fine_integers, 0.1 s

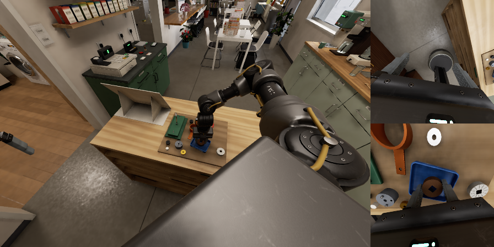R 403 -363 48, 0 0 -100, -59 -81 0, 46. L 549 315 360, 0 0 -100, 0 -100 0, 110. Head -35 49. Camera 114 -44 712, 54 -37 -76, -57 -82 0
40264,-36253,4826,29836,-9801,53,4641,54866,31524,36024,31416,-2,-4,11000,-6029,8633

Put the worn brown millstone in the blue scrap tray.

40191,-36196,3609,29812,-9793,181,3685,54867,31536,36016,31413,3,-5,11000,-6022,8629
